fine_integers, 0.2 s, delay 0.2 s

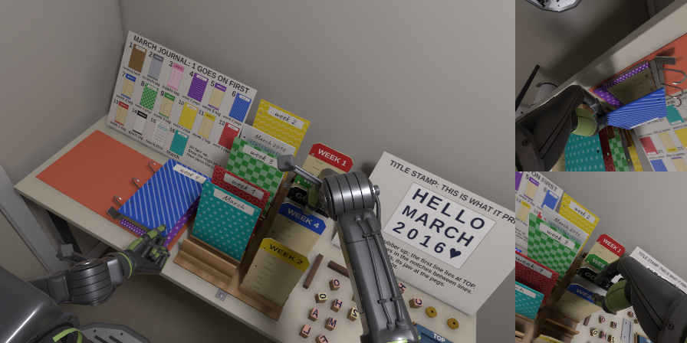R 504 -332 261, 1 9 -100, 100 -2 0, 16, tips 15 31 124, 24 62 125, 6 62 125, -10 40 66, -21 39 60. L 374 -48 73, 100 -3 -2, 3 19 98, 0, tips 14 -41 124, 23 -50 125, 9 -52 124, -10 -43 56, -22 -42 51. Base. Camera 62 -296 824, 62 13 -77, 42 -89 19
50369,-33151,26079,-21984,-21582,-1016,1602,1539,3122,12412,2412,6200,12512,621,6248,12505,-1014,3991,6586,-2118,3942,5977,37396,-4805,7278,10996,12914,10320,0,1407,-4072,12381,2297,-5024,12527,864,-5244,12428,-989,-4271,5596,-2185,-4195,5099,0,0,0

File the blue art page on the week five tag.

50326,-33177,25923,-22000,-21561,-1015,1632,1538,3132,12412,2498,6274,12515,698,6301,12537,-1004,3965,6591,-2166,3941,5917,37436,-4706,7128,10987,12896,10336,0,1998,-7474,10580,1782,-3020,11520,477,-3846,11723,-1001,-4296,5586,-2149,-4195,5089,9,3,2
